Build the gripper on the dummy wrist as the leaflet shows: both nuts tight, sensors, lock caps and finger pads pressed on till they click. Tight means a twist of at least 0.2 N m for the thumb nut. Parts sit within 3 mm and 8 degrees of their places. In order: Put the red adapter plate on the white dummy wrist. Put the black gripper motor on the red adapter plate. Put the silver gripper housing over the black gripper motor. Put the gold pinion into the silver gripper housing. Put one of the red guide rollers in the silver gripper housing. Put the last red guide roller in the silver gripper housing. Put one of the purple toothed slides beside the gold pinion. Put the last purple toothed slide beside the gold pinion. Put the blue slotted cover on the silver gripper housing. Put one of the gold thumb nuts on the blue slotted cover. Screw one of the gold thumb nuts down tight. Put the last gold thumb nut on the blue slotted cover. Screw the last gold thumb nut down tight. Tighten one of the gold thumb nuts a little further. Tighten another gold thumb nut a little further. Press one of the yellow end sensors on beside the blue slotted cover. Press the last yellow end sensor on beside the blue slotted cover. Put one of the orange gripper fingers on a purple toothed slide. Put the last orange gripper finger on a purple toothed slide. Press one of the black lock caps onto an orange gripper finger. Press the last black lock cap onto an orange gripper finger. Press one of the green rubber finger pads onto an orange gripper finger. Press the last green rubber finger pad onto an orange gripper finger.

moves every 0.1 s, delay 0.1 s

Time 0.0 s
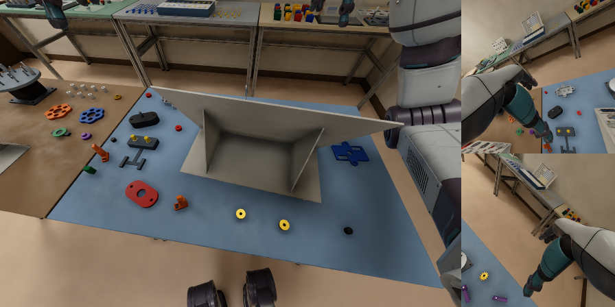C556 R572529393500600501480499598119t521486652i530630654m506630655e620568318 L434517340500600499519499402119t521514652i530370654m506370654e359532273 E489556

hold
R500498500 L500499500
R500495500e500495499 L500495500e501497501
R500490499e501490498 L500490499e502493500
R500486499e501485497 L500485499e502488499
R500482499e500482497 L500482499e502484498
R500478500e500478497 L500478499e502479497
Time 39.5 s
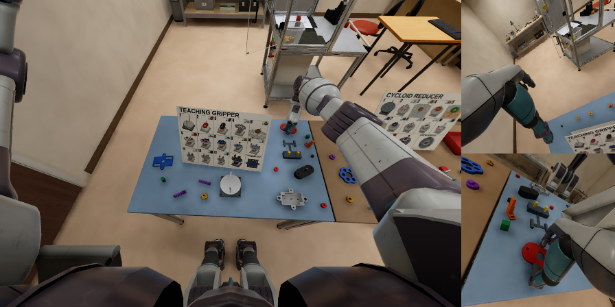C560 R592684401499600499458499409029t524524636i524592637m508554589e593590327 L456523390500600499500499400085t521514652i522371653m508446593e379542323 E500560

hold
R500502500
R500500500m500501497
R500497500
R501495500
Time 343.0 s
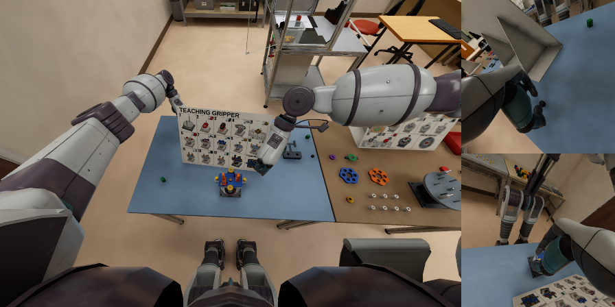C560 R540630310498600497429497429007t521539654i524578655m508554592e654540294 L431680405500600500426500567013t524465633i526418635m509446593e408589325 E500560

R551500500500518499500
R551500501501518499500
R550500501501518499500
R551501500500519499500
R551500501500519499500
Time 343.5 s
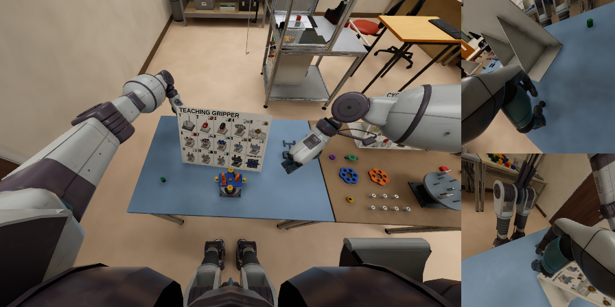C560 R567630310498600499410497456007t521539654i524578655m509554593e670540259 L431680405500600500426500567013t524465633i526418635m509446593e408589325 E500560

R551500501500519498500
R550500501501518498500
R548500500501518499500
R544501500500516499500
R539501500500514499500
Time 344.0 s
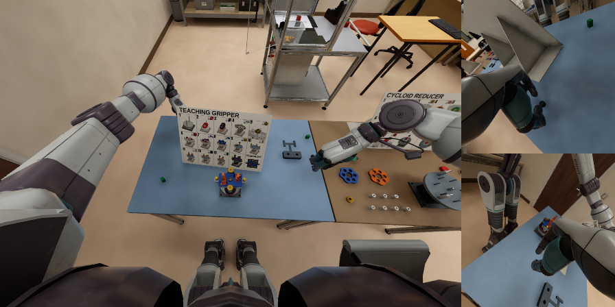C560 R594630311499600500401499489007t521539654i524578655m509554593e675539230 L431680406500600500426500567013t524465633i526418635m509446593e408589325 E500560

R531501501500511499500e501501471
R524500502500509499500e500503478 Le498500500
R513500501500505499500
hold
hold
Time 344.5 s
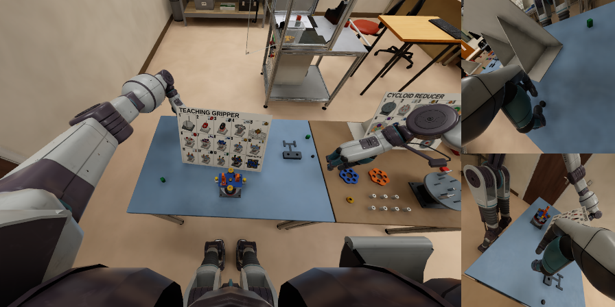C560 R602630311499600500400499500007t521539654i524578655m509554593e675540220 L431680406500600500426500567013t524465633i526418635m509446593e407589325 E500560

hold
L500504500
L500510498
L500513497
L500510499501501500500
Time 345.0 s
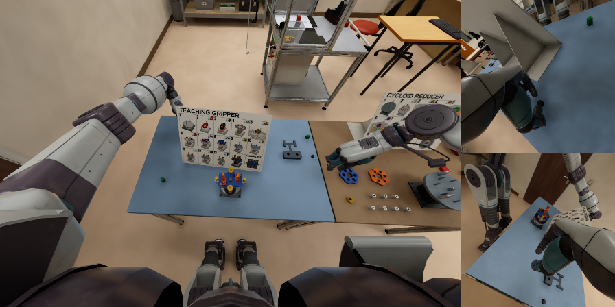C560 R602630311500600500400500500007t521539654i524578655m509554593e675540220 L431684404500600500426500567013t524465633i526418635m509446593e409590325 E500560

L500505500
hold
hold
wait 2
Rt500494501i499508502
Rt500479503i498524503
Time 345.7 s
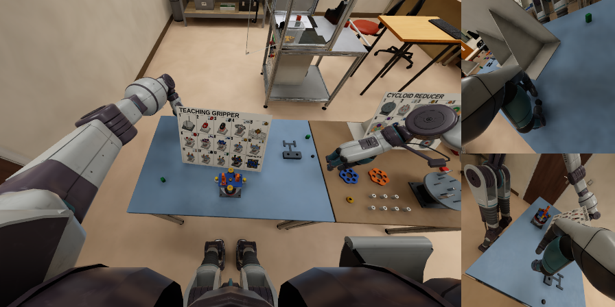C560 R602630311500600500400500500009t521538654i523580655m509554593e675540220 L431685404500600500427500568013t524465633i526418635m509446593e409591325 E500560

Rt500461501i498539500
Rt500456497i499538497
Rt500468495i500528495
hold
hold
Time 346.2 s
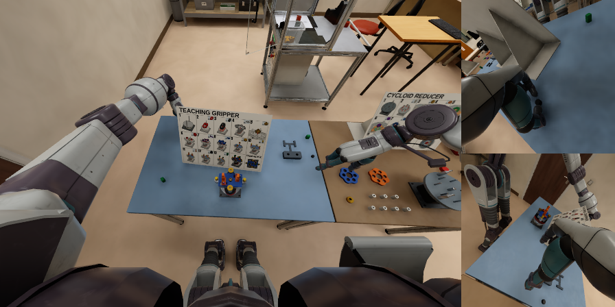C560 R602630311500600500400500500082t521489652i521628653m509554593e675540220 L431685404500600500427500568013t524465633i526418635m509446593e409591325 E500560

hold
hold
Rt500506502i500499501 L499500499500499500500i500501500
Rt500511502i500496502 L498500498t500496500i500504500
Rt500513502i500493502 L498501498
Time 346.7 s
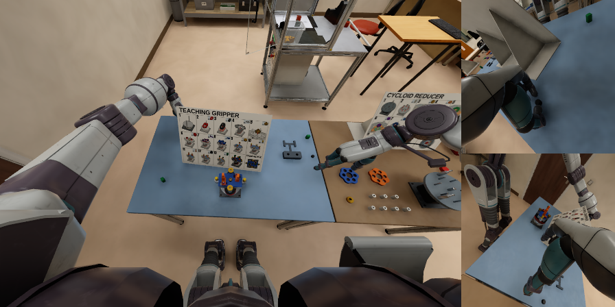C560 R602630311500600500400500500076t521495653i522627654m509554593e675540220 L431685404500600500426500567010t524464633i526420635m509446593e408591324 E500560

Rt500513500i500491501 Lt500496500i500505500
Rt500510500i500490501 L500500500i500505500
Rt500509499i500491499 L500500500499500500500
Rt500508499i499491499 L500500500t500498500i501505500
Rt501509495i500490500 Lt500497500i501505500
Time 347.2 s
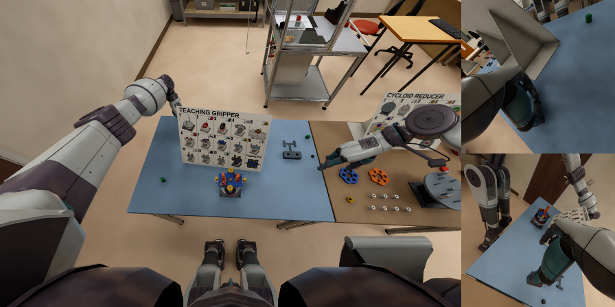C560 R602630311500600500400500500053t521509653i521612655m509554593e675540220 L431685404500600500426500567004t524460633i527426635m509446593e409591324 E500560

Rt502510488i500490496 Lt500497500i501505500
Rt502511482i501490490 Lt500501500i500500499
Ri502490485 L500499500t500498498i500502498m500500498
Rt501507492i503491485 L500495500t501496498i501503498m500501496
Rt500507497i502491490 L500482500
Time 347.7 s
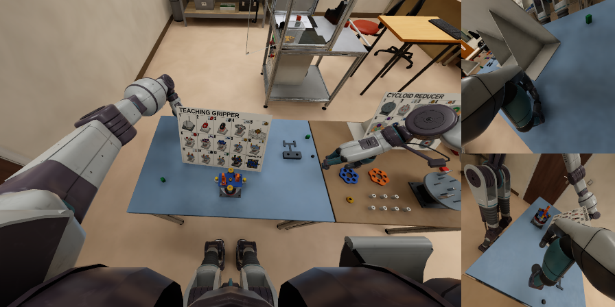C560 R602630311500600500400500500029t524524634i524594639m509554593e675540220 L431684404500600499426500567002t524459633i527428635m509446591e408591324 E500560

Rt500507499i501491496 L498469498t501495498i501505498m500500496
Rt500506499i501491499 L495457490m500500496e458488484
Rt500505500i500495500 L492454479t500495498m500500496e448488477
Rt500502500i500496500 L487458465500500499500m500500496e442491467
L484467455m500500496e443494461
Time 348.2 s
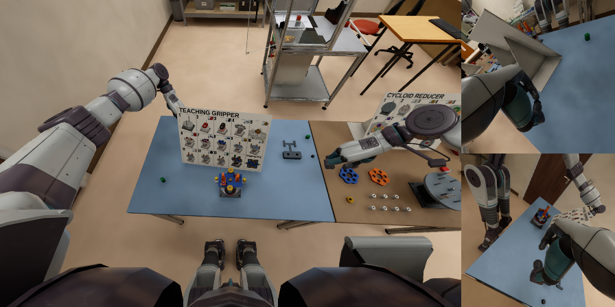C561 R602630311499600500400499500015t524533633i526583635m509554593e675540220 L428665396499600501426499568001t524459633i527428635m509446585e386586314 E500560

Rt500501500i500499500 L483473450i501506497m500500496e446494458
Rt500499500i500499500 L483476448e450493458
Rt501501499i501497499m500500498 L483478448m500499497e454490457
Rt500501500i500501500m499500500 L482477448
Ri500501500 L482477448
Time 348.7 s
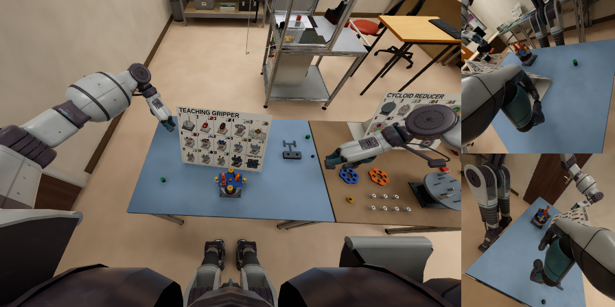C561 R602630311499600500400499500013t524534633i526581635m508554592e675540220 L419650367499600501426499567002t524459633i528429635m509445580e360581292 E500560

Rm500500501 L482478447t501495498m500499499
L483478448
L485477448e468475458
L495479448e473475461
L509480450e480479468
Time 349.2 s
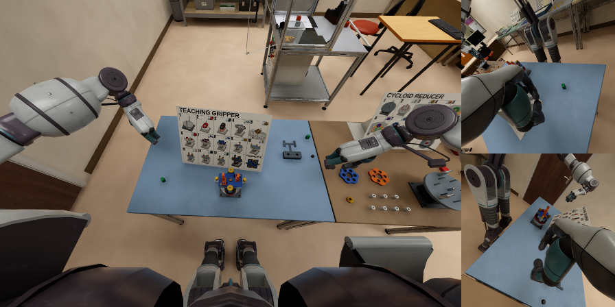C560 R602630311500600500400500500013t524535633i526582635m509554593e675540220 L414639340500600501426499567002t524459633i528429635m509445579e344570270 E500560

L529486461499499499500
L546492473499497499500
L556497483499493499500
L558498487499489499500
L558498488499487499500
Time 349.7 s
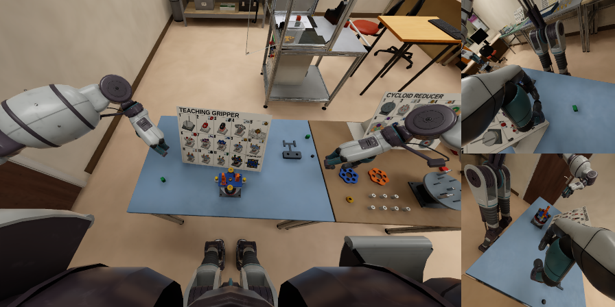C561 R602630311500600500400500500013t524535633i526582635m509554593e675540220 L438636328499600500419499559002t524459633i528429635m509445579e343571268 E500560

L559498487499487499500e511514516
L559498487500488499500e513514517
L559498488500488499500e515517518
L560498488500487498500e518519518
L560500487500487498500
